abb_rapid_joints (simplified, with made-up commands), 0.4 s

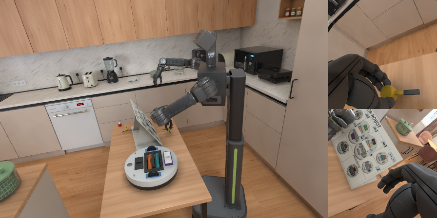R joints 89 70 -81 85 115 -72 -47, 531 -353 1168, 0 0 -100, 50 86 0, 45, tips 13 10 104, 20 68 105, 6 68 105, -8 34 56, -18 33 50. L joints 63 20 -97 85 101 -53 -69, 390 -36 884, 0 0 -100, 53 85 0, 16, tips 12 -23 104, 20 -52 106, 5 -52 105, -8 -33 51, -17 -33 46. Torso joints 843. Base. Camera 24 1245 1661, 26 -87 -41, -96 -24 -11
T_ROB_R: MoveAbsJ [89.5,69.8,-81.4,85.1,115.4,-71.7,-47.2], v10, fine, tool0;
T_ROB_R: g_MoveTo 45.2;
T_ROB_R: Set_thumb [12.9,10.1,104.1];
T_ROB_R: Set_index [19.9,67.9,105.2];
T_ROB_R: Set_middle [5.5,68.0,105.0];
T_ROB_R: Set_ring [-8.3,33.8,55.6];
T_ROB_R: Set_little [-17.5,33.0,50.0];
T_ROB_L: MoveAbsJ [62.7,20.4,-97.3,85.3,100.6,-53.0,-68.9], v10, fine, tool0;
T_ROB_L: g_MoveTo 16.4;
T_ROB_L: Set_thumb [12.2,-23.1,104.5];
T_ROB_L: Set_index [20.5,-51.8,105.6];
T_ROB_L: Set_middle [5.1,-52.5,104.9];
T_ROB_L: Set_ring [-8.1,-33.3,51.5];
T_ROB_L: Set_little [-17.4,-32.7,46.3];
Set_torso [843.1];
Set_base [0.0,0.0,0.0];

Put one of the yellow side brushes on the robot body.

T_ROB_R: MoveAbsJ [89.4,69.9,-81.4,85.2,115.4,-71.6,-47.2], v10, fine, tool0;
T_ROB_R: g_MoveTo 45.5;
T_ROB_R: Set_thumb [13.0,9.6,104.2];
T_ROB_R: Set_index [19.9,68.0,105.2];
T_ROB_R: Set_middle [5.5,67.7,105.0];
T_ROB_R: Set_ring [-8.3,33.8,55.7];
T_ROB_R: Set_little [-17.9,33.1,49.3];
T_ROB_L: MoveAbsJ [67.1,42.2,-98.6,106.7,98.3,-48.7,-59.3], v300, fine, tool0;
T_ROB_L: g_MoveTo 1.7;
T_ROB_L: Set_thumb [13.3,-34.5,101.8];
T_ROB_L: Set_index [18.5,-43.9,103.6];
T_ROB_L: Set_middle [5.0,-47.6,103.1];
T_ROB_L: Set_ring [-8.0,-33.2,48.9];
T_ROB_L: Set_little [-17.4,-33.2,44.0];
